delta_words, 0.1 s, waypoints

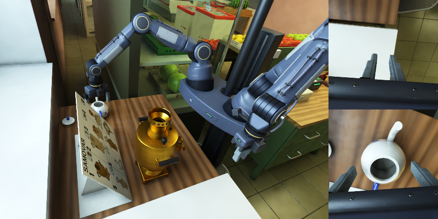R -286 669 844, 0 100 0, 70 0 71, 110. L 346 508 421, 1 100 0, 92 -1 40, 24. Base. Camera 752, 8 61 78, 99 -14 0

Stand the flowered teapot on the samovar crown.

R left 1 down 35 tipleft 1 L near 1 tipaway 0 B500500500
